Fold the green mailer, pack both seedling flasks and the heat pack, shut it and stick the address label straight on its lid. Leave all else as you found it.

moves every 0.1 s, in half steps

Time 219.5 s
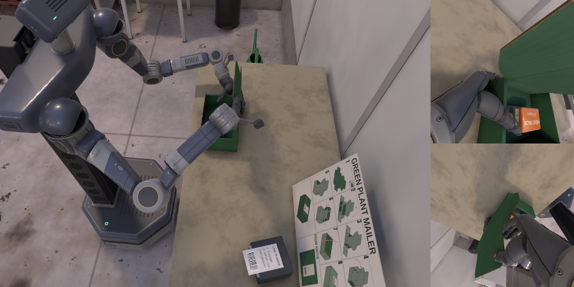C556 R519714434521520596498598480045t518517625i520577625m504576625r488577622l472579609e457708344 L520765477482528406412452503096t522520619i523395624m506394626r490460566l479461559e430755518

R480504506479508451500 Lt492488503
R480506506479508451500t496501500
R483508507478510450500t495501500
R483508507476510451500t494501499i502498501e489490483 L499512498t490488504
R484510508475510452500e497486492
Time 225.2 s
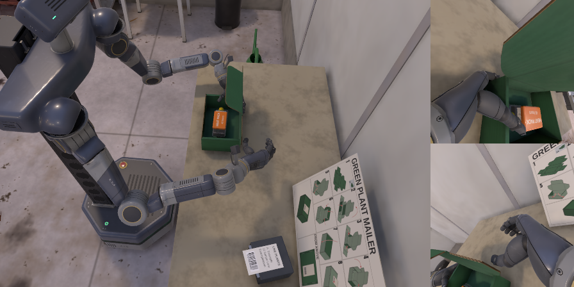C556 R540738412506534594600500494063t515508625i521586625m504586625r488587622l472588609e437741348 L521767477483528405412453503096t531522618i524394624m508395625r490459566l479461559e430755517

R441502506 L496524498
R442504518t501499500 Lm497500500
R449506535
R457506547t501497500 Lt484485505
R469506557t501496499
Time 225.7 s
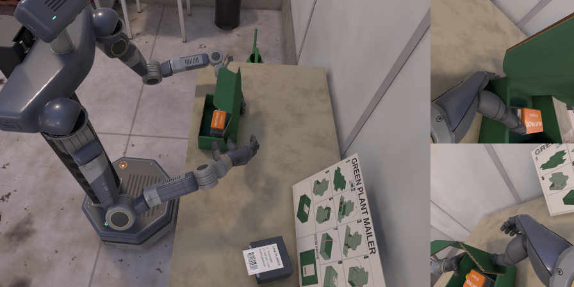C556 R526739418506534594600500493061t515511625i521586625m504586625r488587622l472588609e426747348 L521767477483528405412453503096t532521618i524394624m507395625r490459566l479461559e430755517

R481506561t500502500i500495500m500496500r500496500l500496500e501506509 Lm497499500
R492504559t500504500i500494500m500495500
R498504550i500494500m500495500r500495500l500496500 Lm496498500
R500504539t500503500i500498500m500499500r500496500l500497500
R499504530t501510499i500494500m500497500r500493500l500494500 Lm496497500
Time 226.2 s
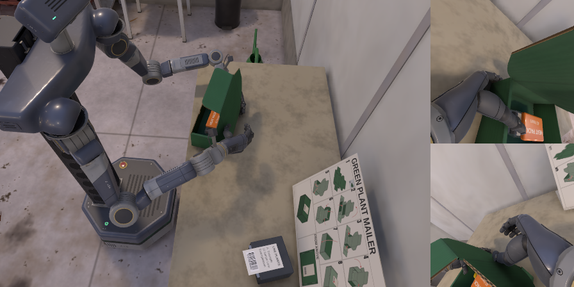C556 R524739430506534594600500494048t515518624i521580625m504581625r488581622l473583609e428748350 L521767477483528406412453502096t531521618i524394624m507395625r490459566l479461559e430755517

R500502524t501520496i500488499m500493499r500493500l500494500
R500502522t503531490i500481496m500488497r500494500l500494500
R503504515t503528489i500481495m500487497r500493500l500493500 Lm496497500
R505504511i500487496m500489498l500495500 Lm496496500
R505502511t497473509i500508504m500500503
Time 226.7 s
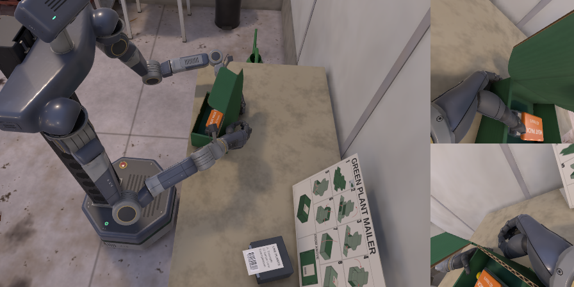C556 R524740435505534594600500494000t518552615i521560622m504565622r488570622l473572609e430748352 L521767477483528405412453502096t531521619i524394624m507395626r490459566l479461559e430755517

R504500509t496465511i500509504m500504503
R505502511t497464508 Lm496496499
R506504515t499494502i500497500m500496500r500495500l500496500 Lm496495499
R504506517t500508500m500489500r500494500l500489500
R501506516t500511499i500495500m500495500r500494499 Lm496495498
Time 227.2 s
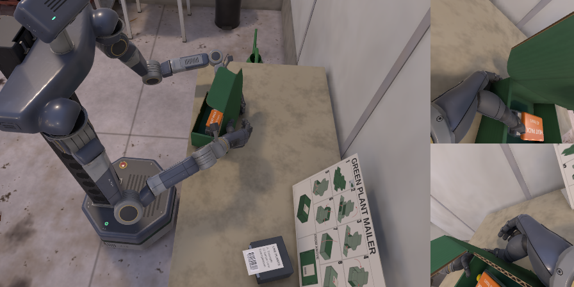C556 R525739435505533594600500494023t515526625i521565625m504564625r488565622l472567610e431747352 L521767477483528405412453503096t531520619i524394624m506395626r490459566l479461559e430755517

R503508515t500509499i500496500m500495500r500494499
R505508514i500496500r500495500 Lm495495498
R506506515t500503499i500499500m500499500 L496526498500500500500
Rt501512496i500494498m500496498 Lm496494499
R503508515t502519493i500490497m500494498 L495526496
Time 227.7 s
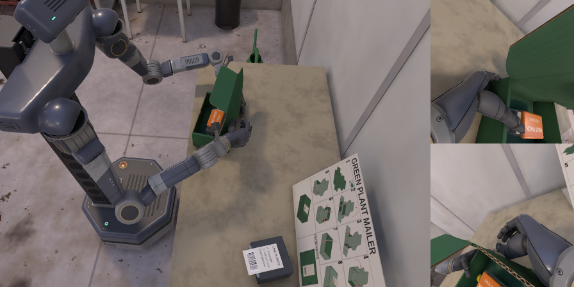C556 R526739436505533594600500495005t515539623i521559625m504559625r488559622l473561609e432747352 L521767477482527405412453503096t530520619i524394624m506395625r490459566l479461559e430755518

R504508517m500495498
Rt501507497
Rt499481504i500507501m500508501r500505500l500504500
R501508512t499472504i500511501m500510501r500509500l500508500
R498508511t500470504m500511502 Lm496494499
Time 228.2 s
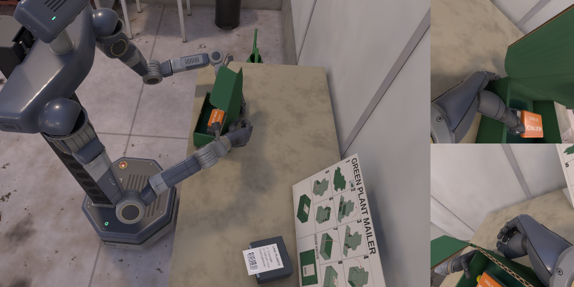C556 R526739436505533594600500495012t515535623i521562625m504561624r488564622l473565610e433747353 L521767478482527405412453503096t530520619i524394624m506394625r490459566l479461559e430755518

Rt500478501l500505500
R496506512t500486500 Lm496493499
R495506511t499491500
R494506509t499488500i500504500m500505500r500505500l500504500
R493506505t499484499i500509500m500509500r500509500l500509500
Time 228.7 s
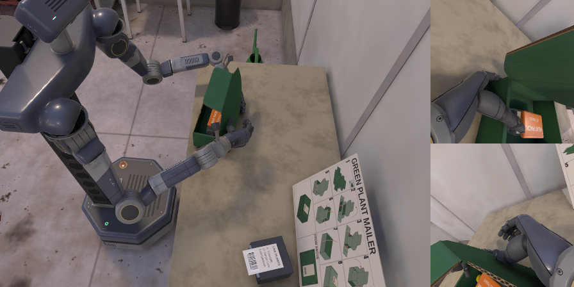C556 R526740436505533594600499494034t515519624i521568625m504568626r488569622l473571610e432747353 L521767478482527405412453503096t530520619i524394624m506394626r490459566l479461559e430755518

R492504498t499484499
R493504493
R493504490t500492499e492500491 Lm496493498
R494504487t499496499
R496502483t499494499i500505500m500505500r500505500l500505500
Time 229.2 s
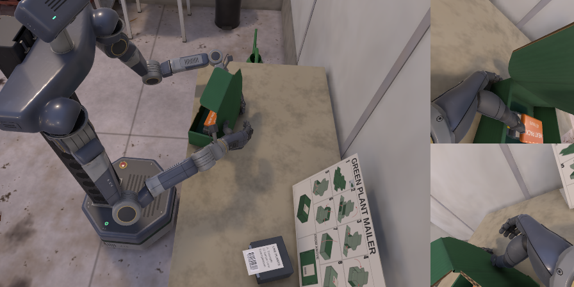C556 R524740433506534594600500494053t516508624i521576625m504576626r488577622l473579610e429748351 L521767477483528406411454503096t530520619i524394624m506394625r490459566l479461559e430755517

R495500479t498495500 Lm496492499
R494500473
R493502468t498498500
R494502463t499495500i500505500m500505500r500505500l500504500
R493500454l500503500
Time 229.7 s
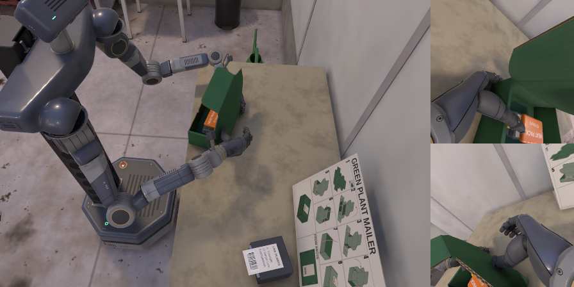C556 R522740426506534594600500494061t515507624i521582625m504582626r488583622l473585610e425749349 L520767477483528406411454502096t530519619i524394624m506394626r490459566l479461559e430755517

R492498442t499495500l500503500 Lm495492498
R491494424t499497500e472498480
R489490413e473494475 Lt485488504
R494492441t500500499
R501498480t501504500
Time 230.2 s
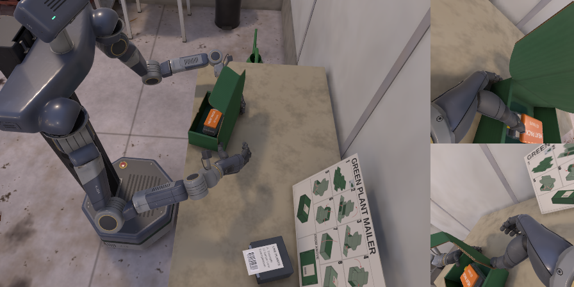C556 R519738407506534594600500494067t514503624i521585625m504585626r488586622l473588610e418749345 L520767477483528406411454502096t530519619i524394624m506394625r490459566l479461559e430755517

hold
R502502503t501504501
R503502498t500501500m500501500r500501500l500501500 L498522497
R508498473 L498506497
R518496452 L498486501
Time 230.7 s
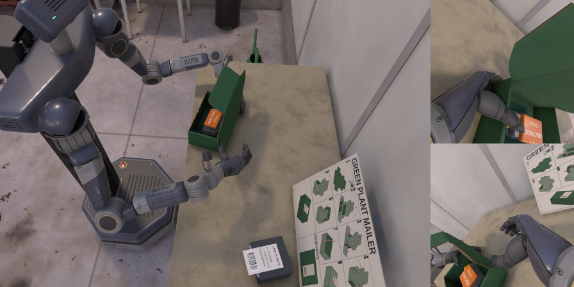C556 R520738405506534594600500494063t515507624i521585625m504586626r488587622l473588610e419749344 L520766477482528406412453503096t527518620i524394624m505392625r490459566l479461559e430755517

R542494462l500502499 L505476525t488490503
R566492487 L511474551499502498500t492493502m501500500
R578490500500502500500l500501500 L508474555508508494500t495497500m504506501
R573492504e564460502 L504476541520516491500t501499500m504507501e529466539
R543494502 L499478523533524487500t500503500
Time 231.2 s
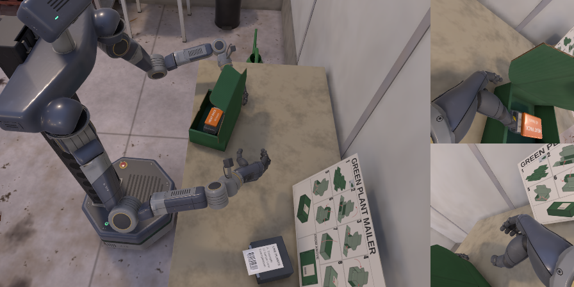C556 R537737400506534594600500494064t515507624i521585625m504586626r488587622l473588609e432740343 L523760487477536409411455505096t515508623i524394624m505392625r490459566l479461559e435750524

R513498498 L496480512540530485500
L493480505543532485500t502504500
L492480506543532485500t500502500
L493482507543532485500t499501500
L495484506543532485500t499500500
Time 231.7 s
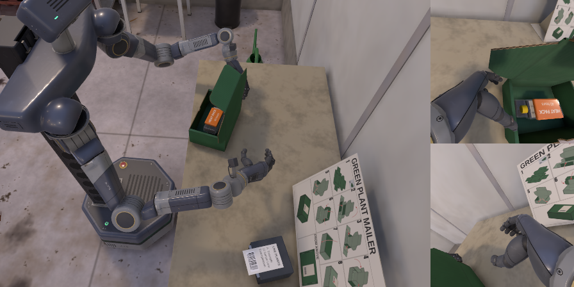C556 R539736400506534594600500493064t515507624i521585625m504586626r488587622l473589609e434739343 L521756491462570440408464516096t515512623i524394624m506393625r490459566l479461559e443740531

L493484505543532485500
L491484504543532485500e524462517
L491484504543532485500
L491486504543532485500
L489486502543532485500
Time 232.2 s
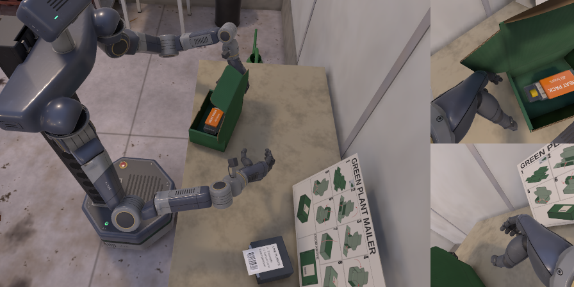C556 R539736400507534594600500493064t515507624i521585625m504586626r488587622l473589609e434739343 L519753494463592485410468530096t515512623i523394624m506393625r490459566l479461559e449731535

L491488504543532485500
L489488505543532485500
L488488503541530486500
L491492501526520492500m501500501
hold
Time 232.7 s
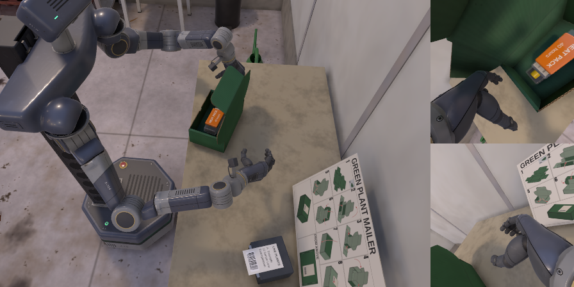C556 R539736400507534594600500493064t515507624i521585625m504586626r488587622l473589609e434739343 L518751496475593526415466541096t515512623i523394624m506394625r490459566l479461559e452725537

hold
hold
hold
R497498499
R496498498
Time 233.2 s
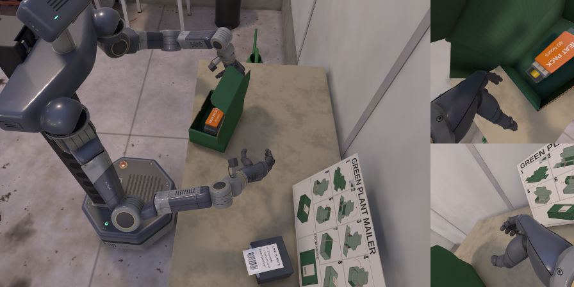C556 R539736400506534594600500493064t515507624i521585625m504586626r488587622l473589609e434739343 L517751497476593528416466541096t515512623i523394624m507394626r490459566l479461559e452725537

hold
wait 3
Lm499500499
R497498499 Li499500500r500504509l500501504
Li498500500m498500500r499495534l501501523
Lr497462553l498480545
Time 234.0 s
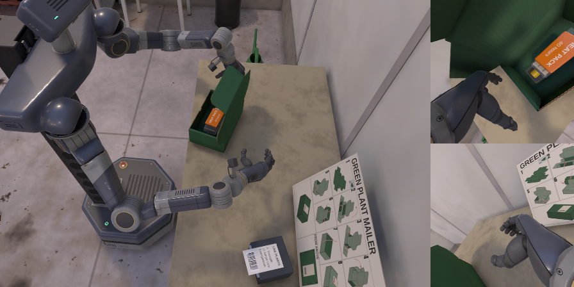C556 R539736399507534594600500493064t515507624i521585625m504586626r488587622l473589609e434739343 L517751497476593527416466541096t515512623i522394624m505394625r489460592l480464576e452725537

Lm498500500r498436542l491445540
Lm499500500l492441518
Lr500476501l495459496
Lr500488498l500484494
Ll501493496
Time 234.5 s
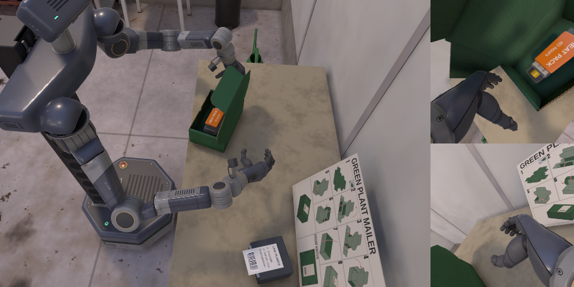C556 R539736399507534594600500493064t515507624i521585625m504586626r488587622l473589609e434739343 L517751497476593527416466541096t515512623i522394624m504394625r487396623l472399604e452725537

hold
hold
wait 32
L494494502t500498501i499501501m500501500r500501500l500501501
L473474504501506497500t500486501i499514501m500509500r500509500l500508504e491492516
L453456503498514494500t500484501i500516501m500512500r500511500l500509505e480494524
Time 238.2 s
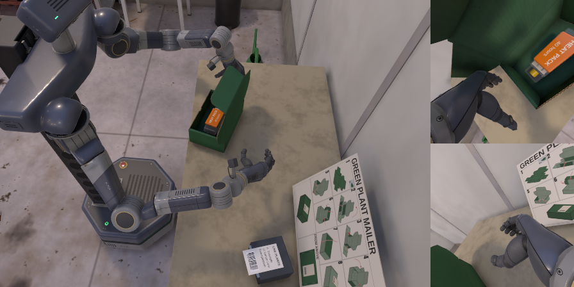C556 R539736399506534594600500493064t515507624i521585625m504586626r488587622l473589609e434739343 L515748497477593528416466543096t515509624i521399625m504397625r488397622l472399604e451725538

L451468485495530489500t500488500i500512500m500512500r500511500l500508504e474508518
L457490466494546485500i500512500m500512500r500511500l500509503
L461500454493554483500i500513500m500512500r500511500l500512502
L461500449492554481500t500497498i500512500m500512500r500511500l500513501
L454498444492554481500t500489500i500510500m500512500r500511500l500511500
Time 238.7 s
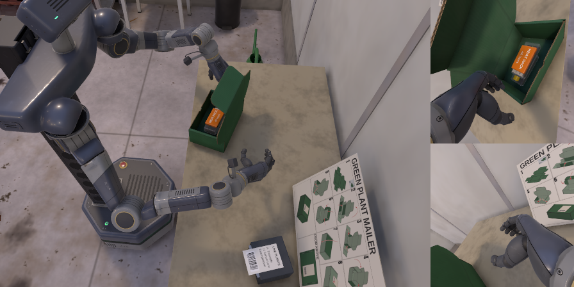C556 R539736399506534594600500493064t515507624i521585625m504586626r488587622l473589609e434739343 L505745488502596527437481575060t515495624i521422625m504417625r488416622l472418610e443731541

L448494438493554483500t500488500i500505500m500511500r500512500l500503500
L448492438493554483500t500488500i500503500m500505500r500505500l500504500e479520497
L448494438492554481500t500501500m500501500r500505499
L448498434492552481500t500492499i500506499m500503499
L448502427493550483500t500497500i500501500m500502500r500502500
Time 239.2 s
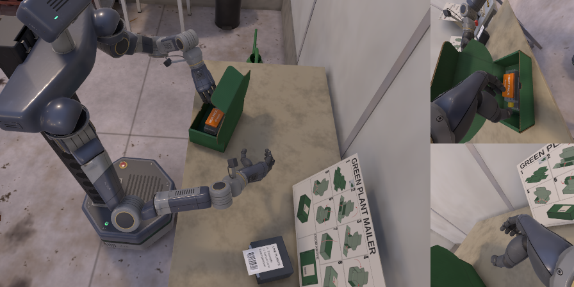C556 R539736399506534594600500493064t515507624i521585625m504586626r488587622l473589609e434739343 L492743470530595512480494598040t515483624i521430625m504427625r488428621l472426610e437738539

L450508416493550483500t500495500
L450512408493550483500t500491499i500503500m500503500
L451514407494550485500t501480496i500510498m500506499e512514475
L454516411493546486500t500501500i500498500m500499500e515510475
L469526427494536487500
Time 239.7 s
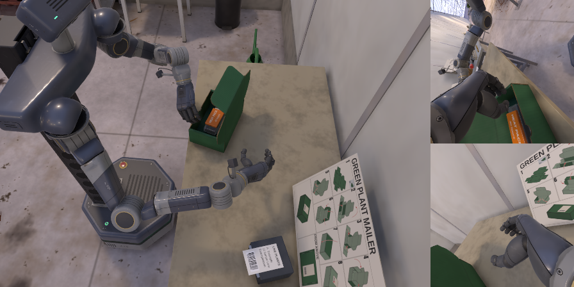C556 R539736399507534594600500493064t515507624i521585625m504586626r488587622l473589609e434739343 L480747445545589489525499597018t516467622i521435624m504432625r488428622l472426610e438743532

L491538448496526491500
L512548468m500499500
L523552484497504499500
L523548491
L520540494t500497500i500504500m500504500r500505500l500503500
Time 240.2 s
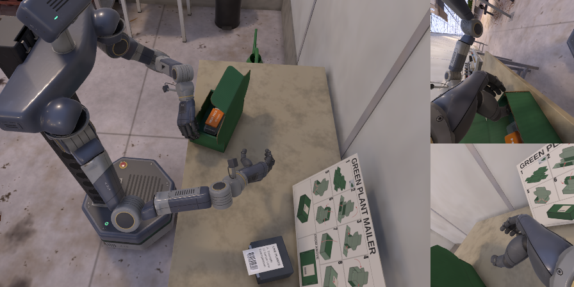C556 R539736399507534594600500493064t515507624i521585625m504586626r488587622l473589609e434739343 L482759436546587481537500593034t515477624i521429625m504429625r488428622l472426610e436747527

L512522497t500496500m500505500l500504500
Li500504500m500505500r500505500l500505500
Lt500497500i500504500m500505500r500505500l500505500
Lt500497500i500504500m500505500r500505500l501506500
Lt500497500i500505500m500505500r500506500l501506500
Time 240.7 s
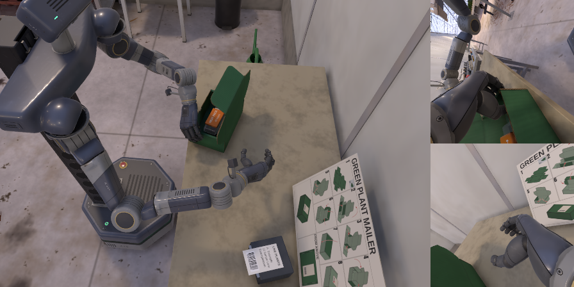C556 R539736399507534594600500493064t515507624i521585625m504586626r488587622l473589609e434739343 L484762436547586481537500593022t515472624i521435625m504436625r488436622l472433610e435748527

Lt500497500i500505500m500505500r500506500l500506500
Lt500497500i500505500m500505500r500506500l500506500
Lt500496500i500505500m500505500r500506500l500506500
Lt500496500i500505500m500505500r500506500l500506500
L498500501t500496500i500505500m500501500r500500499l500506500
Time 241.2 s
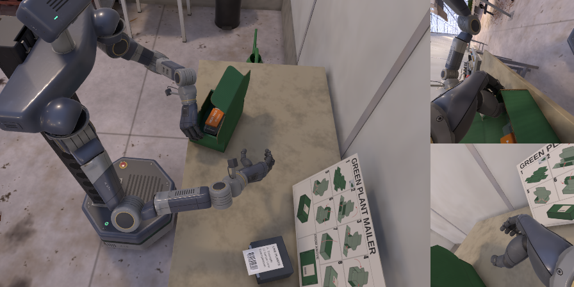C556 R539736399507534594600500493064t515507624i521585625m504586626r488587622l473589609e434739343 L484762435547586481537500593009t515467624i521443625m504444626r487444622l472443610e435748527

Lt500501500i500505500m500499500
Lt500499500i500502500m500501500r500502499l500503499
Lt501486496i500507497m500506498r500502499
Lt503473489i499514493m500509496r501503499
Lt504465483i498519491m501510495r501505498
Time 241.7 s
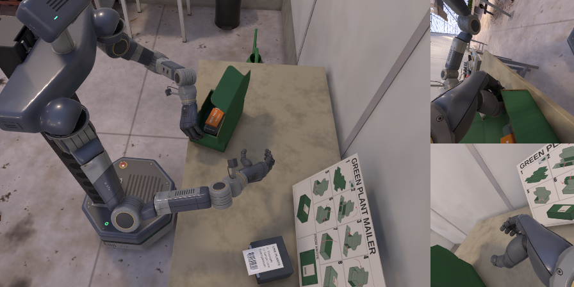C556 R539736399507534594600500493064t515507624i521585625m504586626r488587622l473589609e434739343 L484762436547586481537500593005t515465624i521446625m504445625r488445621l472448609e435748527

Lm501510495r501504498
Li497519491m501511495l500501500
hold
hold
hold
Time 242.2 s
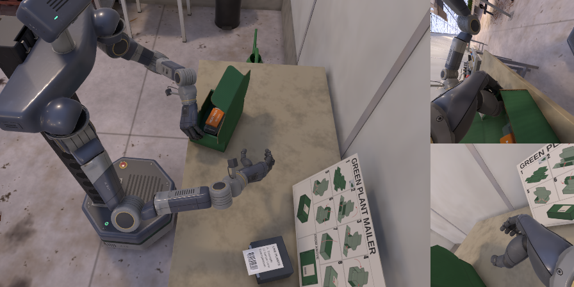C556 R539736399507534594600500493064t515507624i521585625m504586626r488587622l473589609e434739343 L484762436547587481537500593004t515464624i518446625m504445626r488445621l472449609e435748527

L508498494500492500500
L518498488500484500500
L521498485500480500500
L520498486500480500500
L520498486499480498500
